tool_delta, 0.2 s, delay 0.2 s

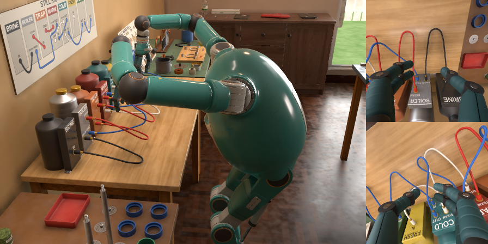R -206 602 1744, -4 100 2, -54 -1 -84, 26, tips 0 -22 146, 12 21 147, -12 21 146. L -250 589 1321, -9 100 2, -25 -1 -97, 54, tips 0 36 146, 12 -35 147, -12 -35 147. Base. Camera 821, -1 45 89, 100 2 0

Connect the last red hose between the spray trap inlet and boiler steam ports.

R500500500500500500501t500500500i500500500m500500500 L548515487500501506501t500500500i500499500m500500500
